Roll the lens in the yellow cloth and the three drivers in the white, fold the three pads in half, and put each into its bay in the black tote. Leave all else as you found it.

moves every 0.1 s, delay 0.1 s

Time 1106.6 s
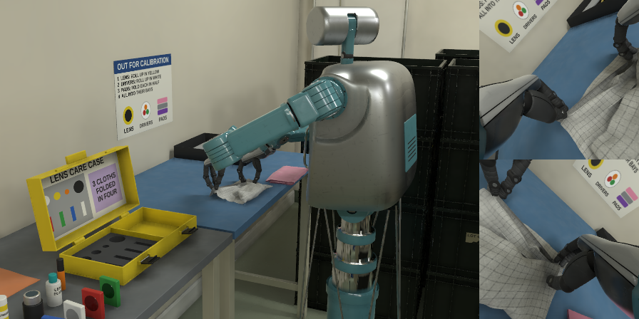C515 R511656758496600499412497547032t516525624i521571626m504573626e595609790 L480650721500600504578503437000t512460625i521452625m505449625e491595631

L500500500
hold
hold
hold
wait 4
Li498518491
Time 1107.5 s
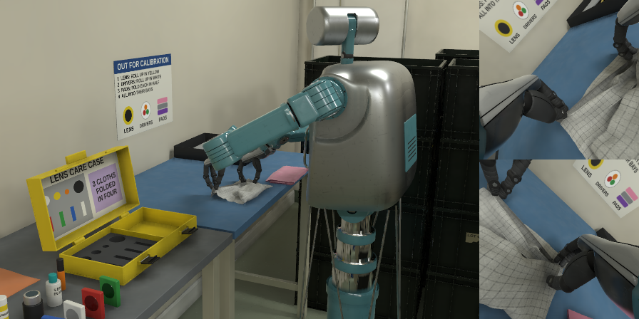C515 R511656758496600499412497547032t516525624i521571626m504573626e595609790 L480650721500600504578503437000t512459625i521452625m505449625e491595631

hold
hold
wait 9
R501499500
R501496500t499497501i500501500
R500493501t499495501i500502500m500501500 L500499500
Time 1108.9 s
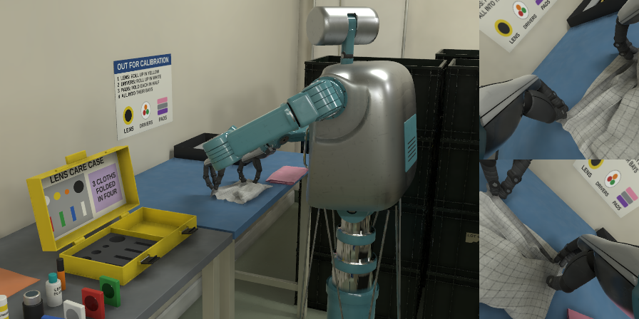C515 R512656758496600499412497547033t516524624i521571626m504573626e595609790 L480650721500600504578503437000t512459624i521452625m505448626e491595631

R499490500t500498501i500501500m500500499 L500498500
R498488500t500499500 L501497500
R496487500t500501500i500498500m500498500 L501497499
R494487500 L502496499500500501500
R493487500t500502500i500498500 L502494499
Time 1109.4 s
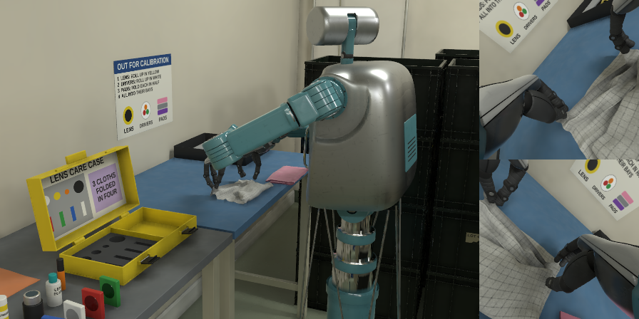C515 R510650758496600499412497547036t515522625i521572626m504572625e594607791 L481648721500600504578503437000t512459624i521452625m505448626e490595630

R492490501m500499500 L503494499500500501500
R491493501i500498500 L503494498499500501500
R491495501501500499500t500501500i500499500m500498500 L503494498499500502500
R491496501502500499500i500499500m500499500 L503494498
R492497501502500499500t500501500m500499500 L503495499500500501500
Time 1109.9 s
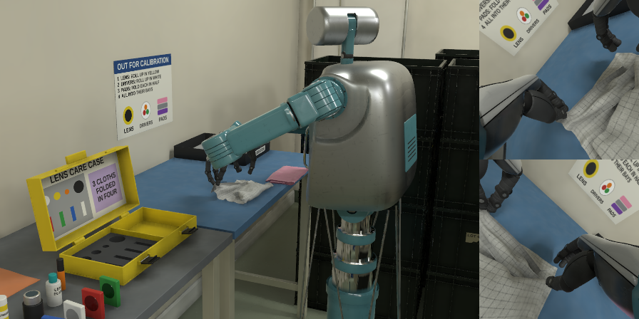C515 R506646758497600500412497547032t515523625i521570626m504570625e589606791 L482645720497600503577504437000t512459624i521452625m505448626e490594630

R494498501502500500500 L502497499
R497499500
hold
L500499500
hold
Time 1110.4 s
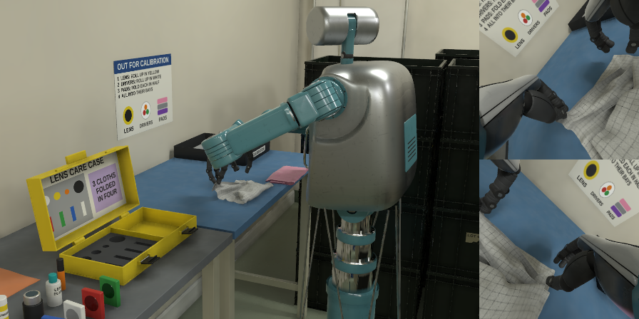C515 R504645758497600502412496547031t515524625i521569626m504570625e586606790 L483644720496600503577505437000t512459624i521452625m505448626e490594630

L500500500
hold
R499501498500499500500t500501500i500499500m500499500 L500500500500502500500
R497501495500495500500 L500500500500505501500
R494502491500492500500t500503500i500498500e496496501 L500500500500508501500
R493503489500490500500t500507499i500495499m500498500 L500500500500510500500
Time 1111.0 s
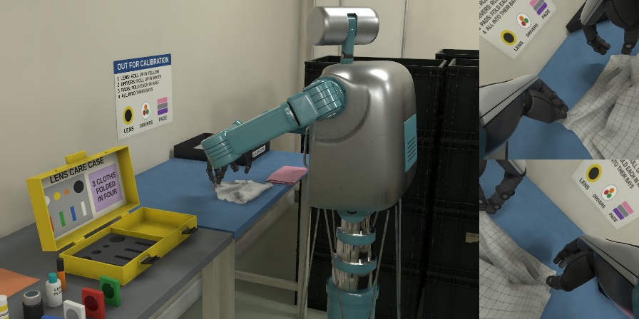C515 R503645757497600502410496543029t515525625i521568626m504569625e586606790 L483644720496600504574506433000t512459624i521452625m505448626e490593629

R493504487500489500500t500502500i500498500m500499500 L500500500500510499500
R494505488500489500500t500505499i500496499m500498500 L500500500500508500500
R494506489500491500500t500499500i500501500m500498500 L500500500500505500500
R495506491499493500500
R497507493499495500500
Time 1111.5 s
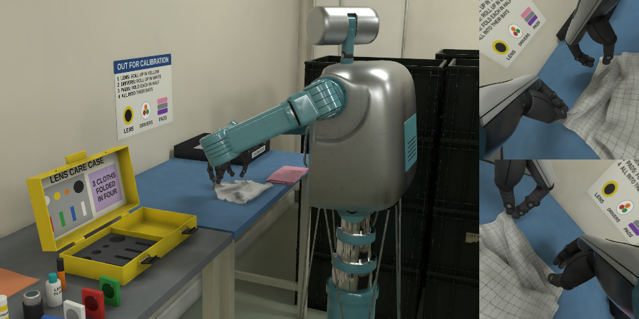C515 R499648751497600501403497526022t516529624i521565625m504566625e583605789 L483644720496600504564505424000t511459624i521453625m505448626e489591627

R498508495
R499511497500499500500
R500513497500499500500
R501512497
R500510498
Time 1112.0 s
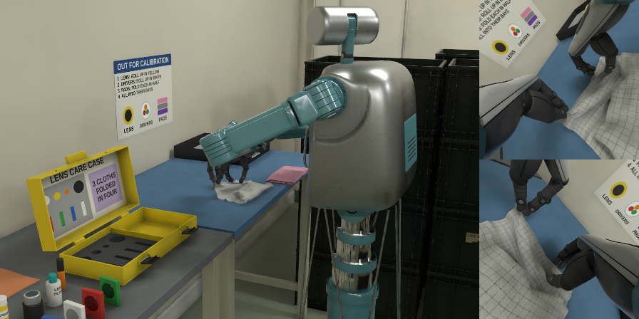C515 R499653748497600501402497521023t515528624i521566625m504566625e583607787 L483644720497600504564505424000t511459624i521453625m505448626e489591626

R500506500
R500503500
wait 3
Rt500501500
Rt500507498i500496499m500498499
Rt501513497i500492498m500496499
